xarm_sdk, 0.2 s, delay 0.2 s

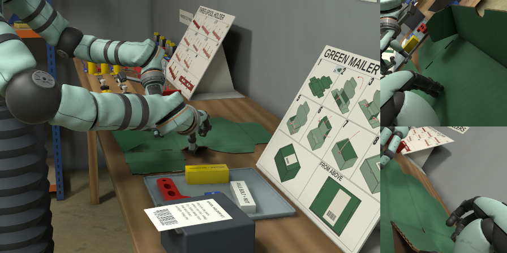R 524 -148 34, 28 37 -89, 54 70 46, 27, tips 15 13 90, 14 68 91, 5 36 62. L 435 45 13, 2 -2 -100, -11 99 -2, 81, tips 14 7 103, 18 -89 104, 4 -89 105. Base. Camera 283 -1377 446, 16 94 -29, 99 -17 0
right.set_servo_cartesian([523.9, -148.4, 34.2, 152.5, 0.0, 142.3])
right.set_gripper_position(281)
right.move_thumb(14.7, 12.9, 90.0)
right.move_index(13.5, 67.8, 91.4)
right.move_middle(5.2, 36.5, 62.0)
left.set_servo_cartesian([435.0, 45.2, 13.3, -178.8, 0.7, -173.7])
left.set_gripper_position(850)
left.move_thumb(13.6, 6.6, 103.0)
left.move_index(17.8, -89.0, 104.3)
left.move_middle(3.6, -89.1, 105.1)
base.move(0.0, 0.0, 0.0)

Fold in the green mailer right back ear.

right.set_servo_cartesian([521.3, -152.1, 8.9, 157.0, 0.0, 149.4])
right.set_gripper_position(312)
right.move_thumb(13.7, 10.5, 90.9)
right.move_index(13.5, 68.0, 91.4)
right.move_middle(5.2, 36.5, 62.2)
left.set_servo_cartesian([434.2, 46.7, 0.1, -180.9, 0.0, -174.1])
left.move_thumb(14.0, 5.4, 103.3)
left.move_middle(5.0, -96.3, 106.1)
